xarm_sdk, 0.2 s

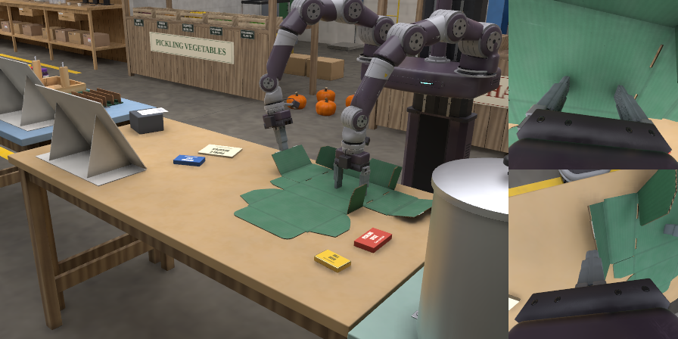R 477 -269 70, 2 32 -95, 4 94 33, 0. L 511 35 15, 0 0 -100, 5 100 0, 84. Base. Camera 1794 865 662, -67 -65 -36, -69 72 0
right.set_servo_cartesian([477.1, -268.5, 70.3, 161.0, 0.2, 177.3])
right.set_gripper_position(0)
left.set_servo_cartesian([511.1, 35.4, 14.8, 179.9, -0.1, 177.1])
left.set_gripper_position(756)
base.move(0.0, 0.0, 0.0)

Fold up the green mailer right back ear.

right.set_servo_cartesian([480.1, -290.0, 56.8, 167.8, 0.1, 177.3])
left.set_servo_cartesian([510.5, 35.3, 4.3, 179.7, -0.3, 177.2])
left.set_gripper_position(759)
base.move(0.1, 0.0, 0.0)
